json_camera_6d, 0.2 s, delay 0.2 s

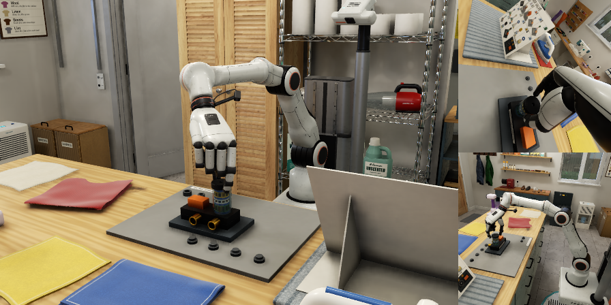R -20 75 1234, 1 96 28, 34 26 -90, 36, tips 21 27 177, 21 107 178, 9 62 105, -14 57 94, -30 55 85. Base. Camera 578, -2 -96 -29
{"arm": {"position": [-0.020, 0.075, 1.234], "rotation": [0.941, -0.104, 0.322, 0.338, 0.263, -0.904], "gripper": 0.036, "thumb": [0.021, 0.027, 0.177], "index": [0.021, 0.107, 0.178], "middle": [0.009, 0.062, 0.105], "ring": [-0.014, 0.057, 0.094], "little": [-0.030, 0.055, 0.085]}, "base": [0.000, 0.000, 0.000]}

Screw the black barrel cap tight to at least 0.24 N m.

{"arm": {"position": [-0.021, 0.076, 1.235], "rotation": [0.768, -0.203, 0.607, 0.640, 0.205, -0.741], "gripper": 0.037, "thumb": [0.020, 0.026, 0.177], "index": [0.021, 0.107, 0.178], "middle": [0.009, 0.062, 0.106], "ring": [-0.014, 0.057, 0.093], "little": [-0.029, 0.055, 0.085]}, "base": [0.000, 0.000, 0.000]}
